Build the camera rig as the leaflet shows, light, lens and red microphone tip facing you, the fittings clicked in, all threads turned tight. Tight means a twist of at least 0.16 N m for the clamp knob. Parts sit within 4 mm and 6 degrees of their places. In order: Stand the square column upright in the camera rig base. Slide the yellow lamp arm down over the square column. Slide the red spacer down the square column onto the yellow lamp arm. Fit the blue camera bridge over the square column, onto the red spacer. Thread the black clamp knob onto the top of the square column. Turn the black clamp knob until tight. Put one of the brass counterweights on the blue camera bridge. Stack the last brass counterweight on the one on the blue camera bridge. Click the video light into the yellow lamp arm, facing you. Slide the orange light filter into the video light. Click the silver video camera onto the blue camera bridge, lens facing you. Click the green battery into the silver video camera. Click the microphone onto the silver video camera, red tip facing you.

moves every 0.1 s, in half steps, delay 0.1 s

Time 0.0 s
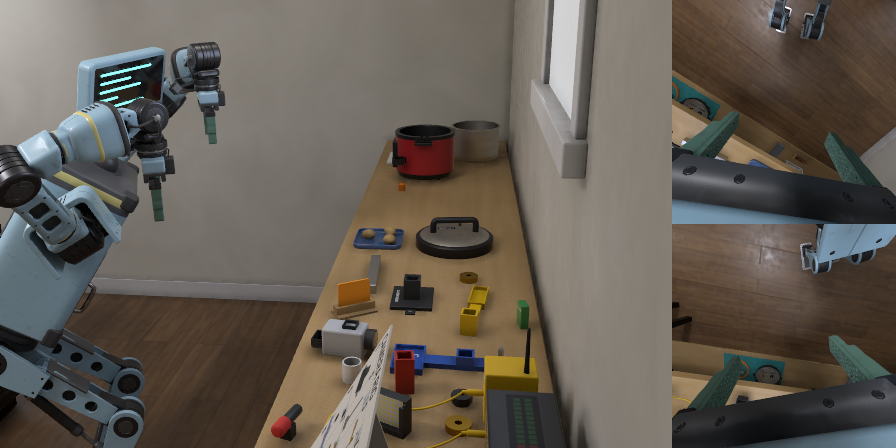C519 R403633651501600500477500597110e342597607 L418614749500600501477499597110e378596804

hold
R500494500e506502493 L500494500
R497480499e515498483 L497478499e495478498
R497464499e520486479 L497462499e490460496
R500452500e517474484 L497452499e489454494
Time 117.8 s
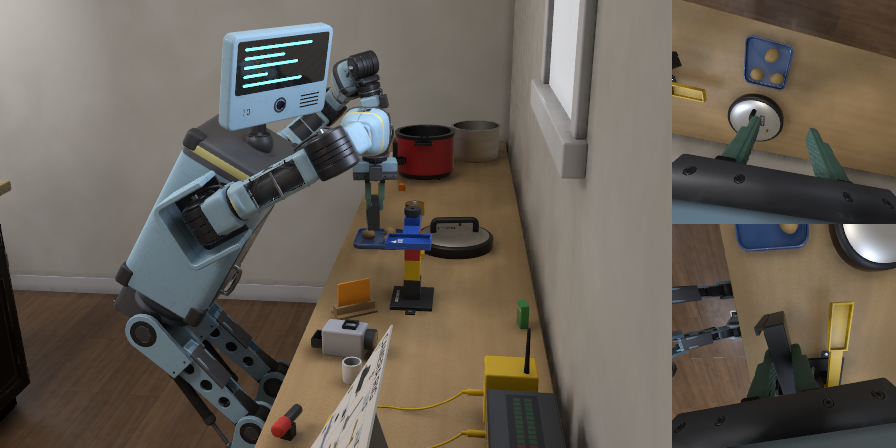C519 R529656717499600500600501499019e501600642 L534627785520598496517500599059e496614847

R613506471501518499500e516528518
R597512453500516497500e513526504
R571520454500512497500e510522496
R545526466500508500500
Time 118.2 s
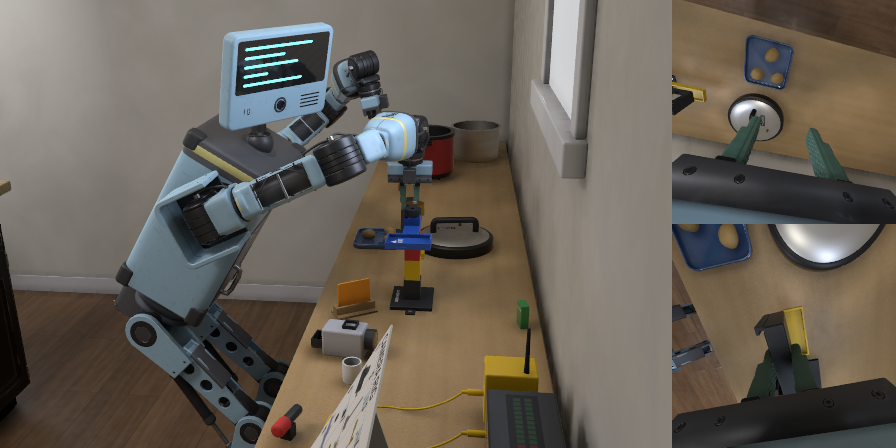C519 R551659712499600500599501486019e505605649 L535627785521598496517500599059e496614847

R524528482500504500500
R510522493
R501514496
R500508497
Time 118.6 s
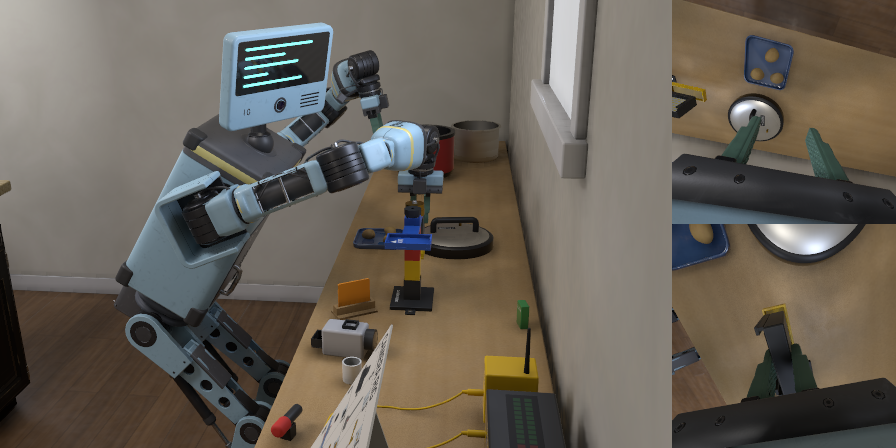C519 R556664708499600500599501483019e506609649 L535627785521598496517500599059e496614847

hold
hold
hold
R499506501
R497516503497498500500
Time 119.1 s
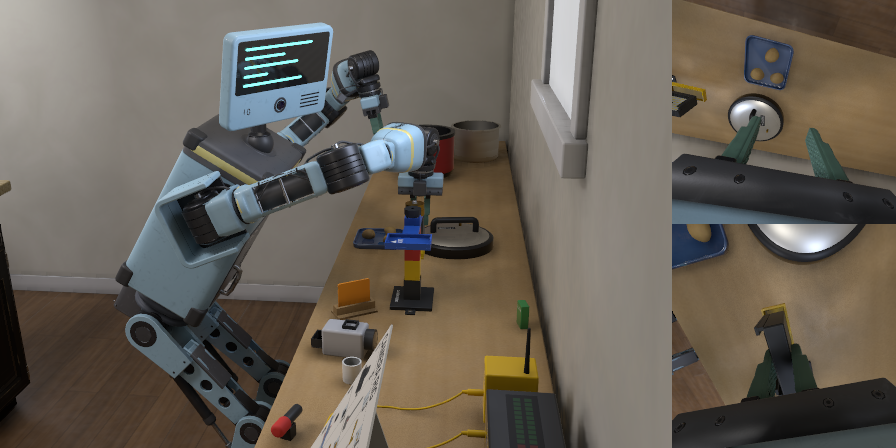C519 R556665708499600500599501483019e506610648 L535627785521598496517500599059e496614847

R497520503
R497518503
R499516501
R500514500
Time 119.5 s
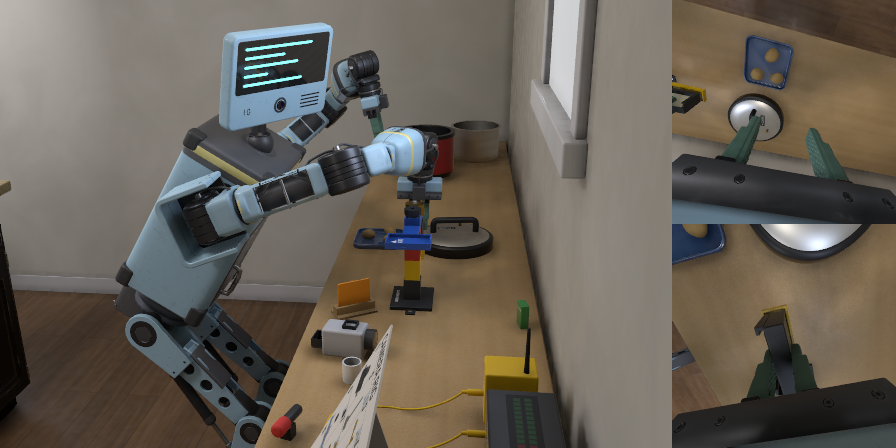C519 R555669709499600499599500484019e507611649 L535627785521598496517500599059e496614847

R500512500
R500512500
R500508500
R500504500
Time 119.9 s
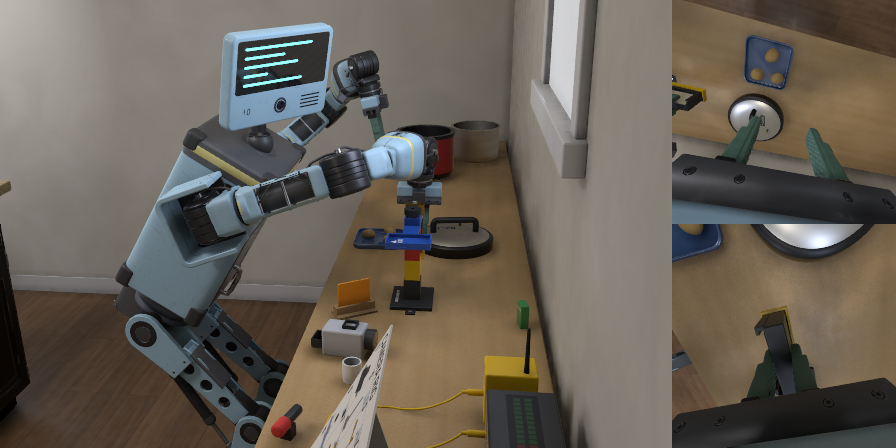C519 R555672709499600499599500484019e507613648 L534627785521598496517500599059e496614847

R500502500
hold
hold
R500508500499500501500
R500516500497500500500
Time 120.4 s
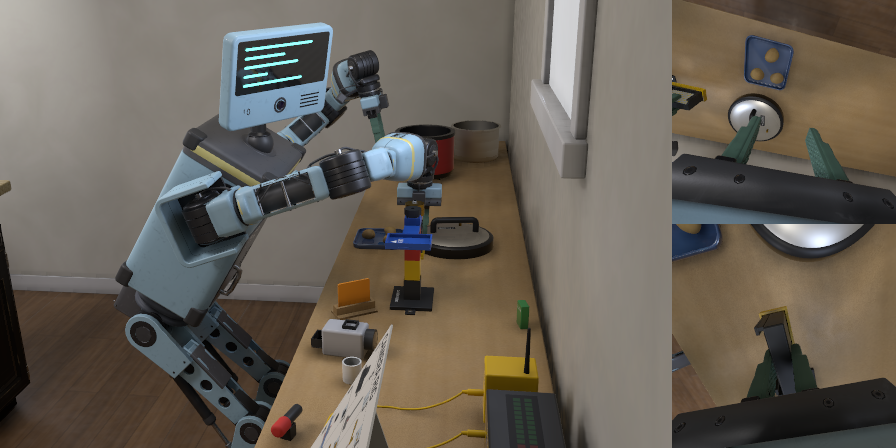C519 R555672709499600499599500484019e508613648 L534627785521598496517500599059e496614847

R500524500496500501500
R500530500496500501500
R500536500e504508507
R500538500499500501500
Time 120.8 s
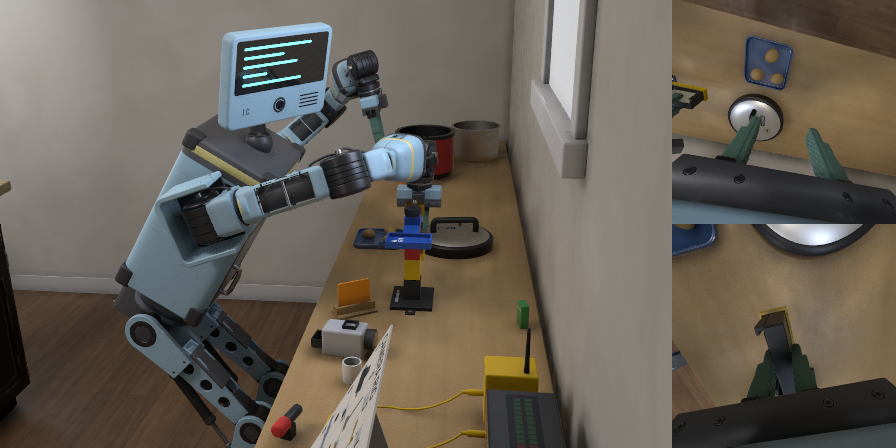C519 R555674709499600496599500484019e508614650 L534627785521598496517500599059e496614847

R500538500499500501500
R501534499
R500524497501500501500
R500512497504500501500
